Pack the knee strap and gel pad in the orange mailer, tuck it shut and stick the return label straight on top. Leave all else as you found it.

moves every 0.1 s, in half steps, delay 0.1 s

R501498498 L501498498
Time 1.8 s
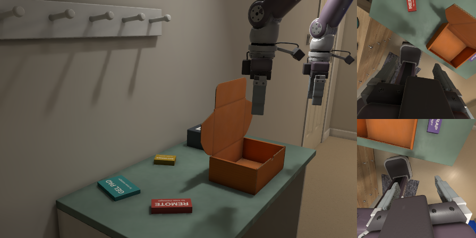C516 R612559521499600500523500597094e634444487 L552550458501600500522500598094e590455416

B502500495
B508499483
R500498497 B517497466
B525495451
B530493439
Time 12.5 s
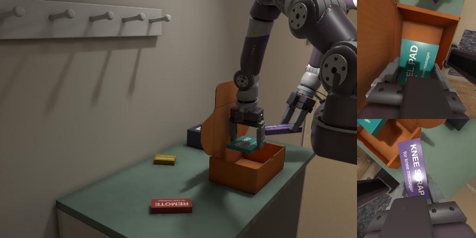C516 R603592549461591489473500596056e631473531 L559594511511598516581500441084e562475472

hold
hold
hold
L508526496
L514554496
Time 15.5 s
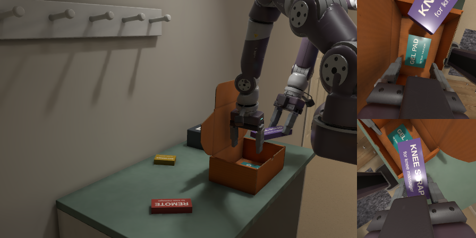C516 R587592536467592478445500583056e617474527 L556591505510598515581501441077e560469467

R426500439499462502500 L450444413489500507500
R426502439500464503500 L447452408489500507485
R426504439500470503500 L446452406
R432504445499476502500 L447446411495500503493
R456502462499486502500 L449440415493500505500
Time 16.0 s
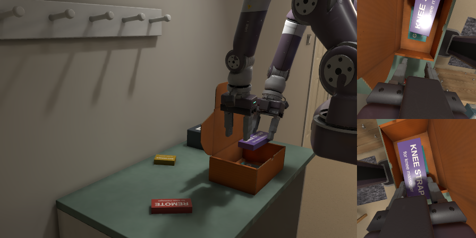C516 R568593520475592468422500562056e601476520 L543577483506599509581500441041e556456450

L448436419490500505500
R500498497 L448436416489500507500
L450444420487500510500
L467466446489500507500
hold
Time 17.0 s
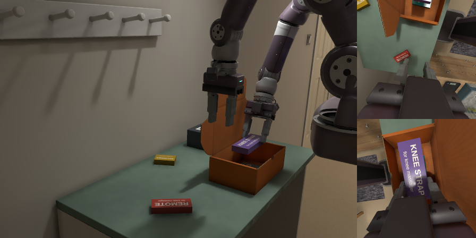C516 R564594517476591467419500559056e600477519 L528561461500600500581500441041e558447434

R500524500 L501498498
R499550502
R499566502
R499566502e479556519
R502558501
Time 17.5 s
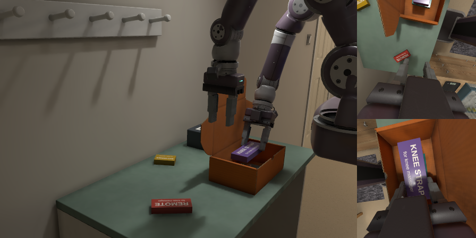C516 R563605518477591466419501559056e596488522 L528561461500600500581500441041e558447434

R503546500
R501534498
R501524498502502501518
R501512498
hold
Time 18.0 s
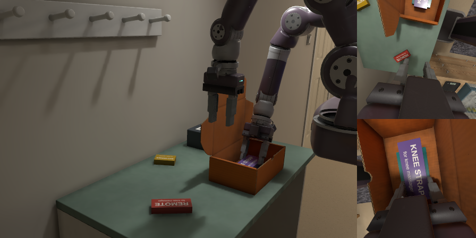C516 R564615517476591467419500559056e594496524 L528561461500600500581500441041e558447434

hold
hold
hold
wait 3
R501478498
R503454500
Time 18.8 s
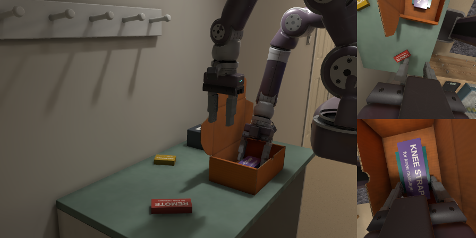C516 R564615517476591467419500559074e594494523 L528561461500600500581500441041e558447434

R504430501501500498500
R507418501503498497500
R513414503508498494500
R522418508512500489500
R538428517521500481500
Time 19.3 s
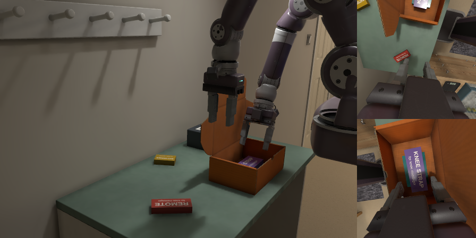C516 R565596519478593471419499559074e600475518 L529561461500600500581500441041e558447434

R555438525529500475500
R562454529533498473500
R562468529536498473500
R546482520528500479500e488468487 Le502500501
R521492510
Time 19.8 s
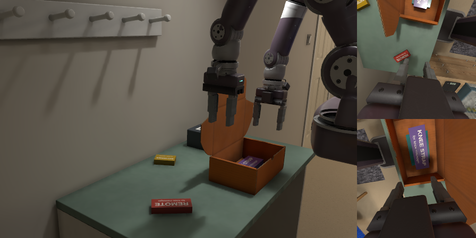C516 R579583525497600497419500559074e602460512 L529561461500600500581500441041e558447434

hold
hold
hold
hold
hold
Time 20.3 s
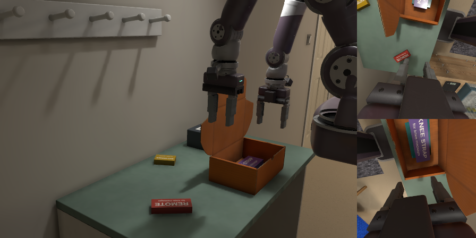C516 R580582526500600500419500559074e601459512 L528561461500600500581500441041e558447434

hold
L503498500
R501498498
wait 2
R501498498 L501498498
R501490498e497492500 L501490498e496490502
R501476498e497476500 L501476498e497476503
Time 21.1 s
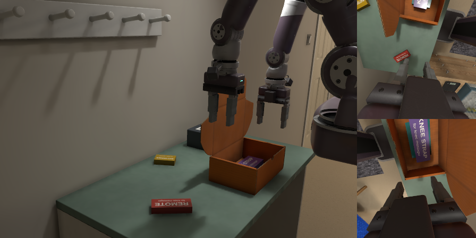C516 R580582526500600500419500559074e601459512 L529561461500600500581500441041e558446434

R501460498e497462500 L501460498e497462503
R501450498e501452498 L501450498e500454500
R501440498e505446497 L501440498e504448495
R501440498e505446497 L501440498e505448494
R503446500e503450497 L501446498e503452497
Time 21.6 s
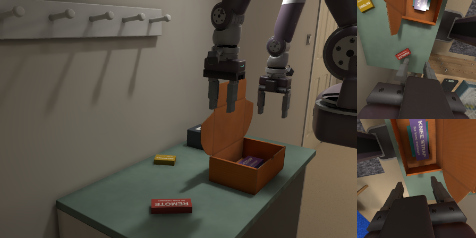C516 R580570526500600500419500559074e602446511 L529549461500600500581500441041e559434433

R503452500e500454500 L501452498e500454500
R500454500e497456500 L503454500e497454503
R501454498e497454500 L503454500e499454502
R501456498e497456500 L503456497e499456502
R501460498e495460503 L501462498e495460503
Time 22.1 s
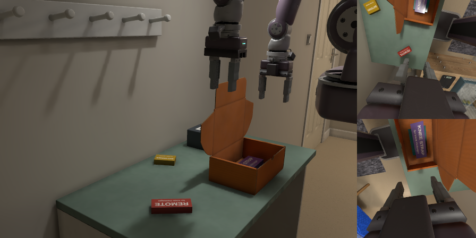C516 R580558526500600500419500559074e602434511 L529536461500600500581500441041e559422433

R501472498e490470505 L501474498e491468508
L501488498
hold
hold
hold
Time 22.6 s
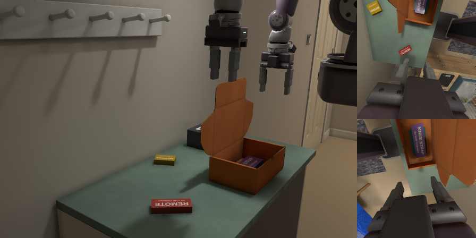C516 R580553526500600500419500559074e601430512 L528532461500600500581500441041e558418434

hold
B499499500
B492493500
B481484499
B469474499
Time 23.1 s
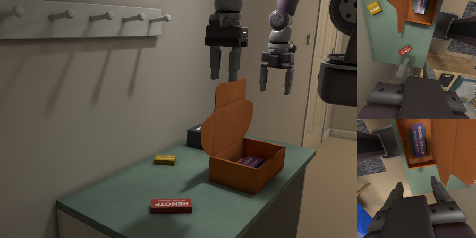C516 R581553526501600500419500559074e606430512 L530533461500600500581500441041e563418434

B461467499
B459465499
B463469499
B472476499
B484487500
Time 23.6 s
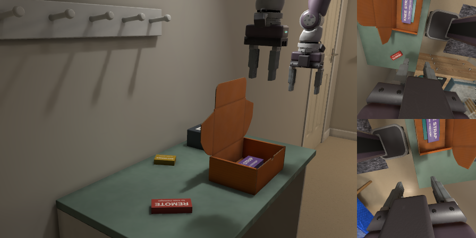C516 R610553528499600500420499559074e631430514 L558531464499600500581501441041e587418436

hold
hold
hold
hold
hold
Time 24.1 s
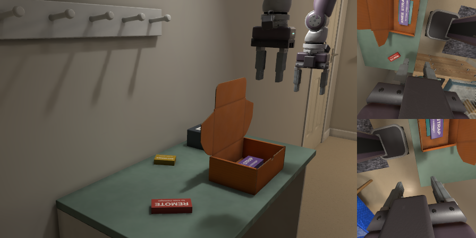C516 R609553528500600500420500559074e632430514 L558532464500600500581500441041e588418436

hold
hold
hold
hold
hold
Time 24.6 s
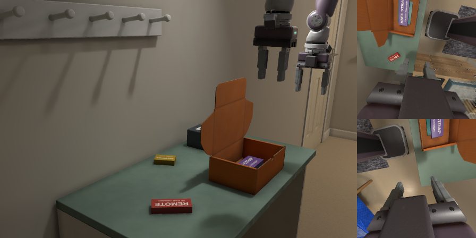C516 R611553528500600500420500559074e632430514 L559532464500600500581500441041e588418436

R467492530500500500497 L465512520
R433486561500500500485 L427526543
R411486577 L405534556
R410490575500500500490 L401536558
R411492574 L404538555
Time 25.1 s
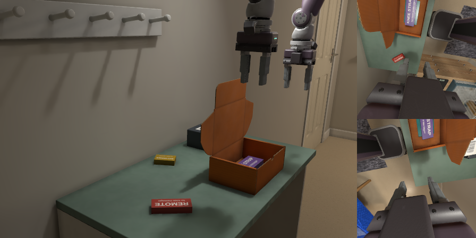C516 R596551540500600499419501559049e626435520 L544537473501600500581499441041e575428445

R412492570502500501493 L409540548
R410498565 L419550546
R411512555 L426564544
R429548528 L443584536
R453576502503500503500 L462592523
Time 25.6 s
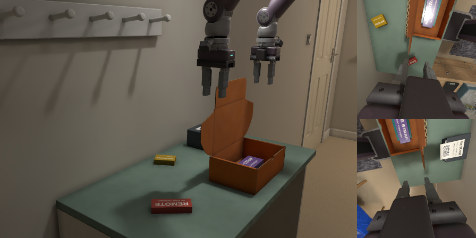C516 R573552557501600499419501559042e615451527 L522551486501600500581499441041e560449454

R478558492 L482562511
R494520492 L496522502
hold
L505496497
R504500498500500500500
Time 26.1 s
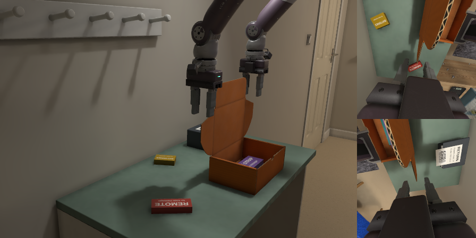C516 R568562556500600500419500559042e612456527 L519562488500600500581500441041e558456456

hold
R500500500 L499500502
hold
hold
hold
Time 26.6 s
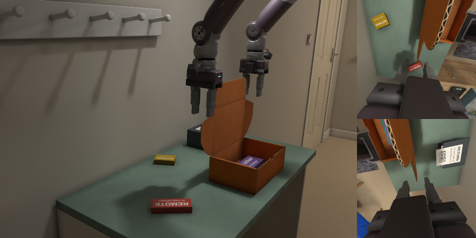C516 R568562556500600500419500559042e611457528 L518562488500600500581500441041e558456457

R501520493500500500490 L510520501500500500491
R498542487500500500482 L516542503500500500483
R498554490 L513554503
R498546496 L504546501
R501528498 L504530498
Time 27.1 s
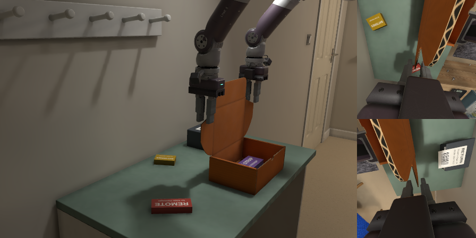C516 R568571554501600500419501559024e609464528 L521571489500600500581500441024e556462459

hold
hold
R503496497502500501476 L501496498500500500476
R501498498
hold
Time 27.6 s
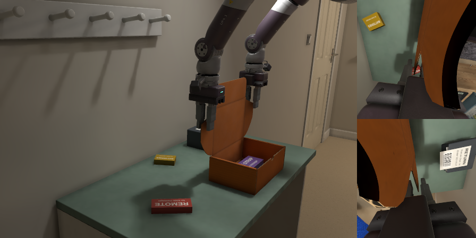C516 R568573554500600500419500559004e609464528 L521573489500600500581500441009e556463459

hold
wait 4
L503498497
L504498495
hold
hold
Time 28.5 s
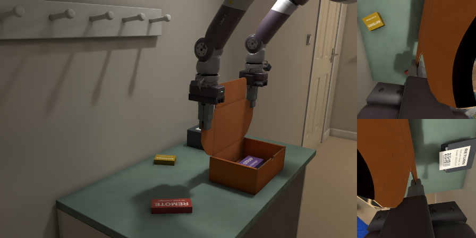C516 R568573554500600500419499559002e609464528 L521573489500600500581500441006e556463459

hold
hold
R512500492500514503500 L511498493503486503500
R520500486503528505500 L520498486506470505500
R524502481504536508500 L526498482508464506500
R524502481502538510500 L527500484508464506500
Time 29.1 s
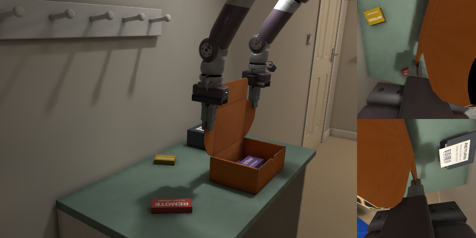C516 R570573552496600503430495571002e610461527 L524574487496600503589505456006e557459458

R522504480502538510500 L524500487509464505500
R520504480502536510500 L526502488509462505500
R518504479501536511500 L525502489510462506500
R518506479500536513500 L528504489510464503500
R517506477498538512500 L526504491512466502500
